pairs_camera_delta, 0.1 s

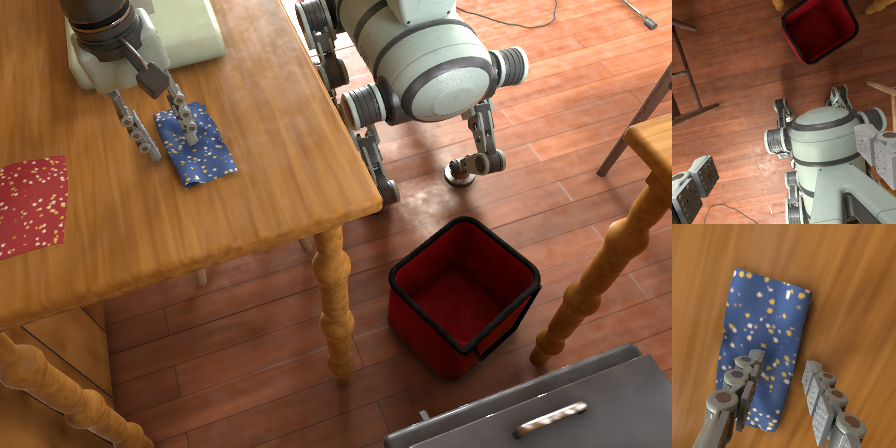R -217 -112 685, 11 54 83, -88 44 -17, 38. L 385 -491 741, 4 57 82, -94 29 -16, 116. Camera 1276, -4 -57 -82

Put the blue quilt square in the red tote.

R: position x=+2 y=+3 z=+7 rotation rx=-0.1 ry=-0.1 rz=-0.1 grip=-9 | L: position x=+0 y=+0 z=+0
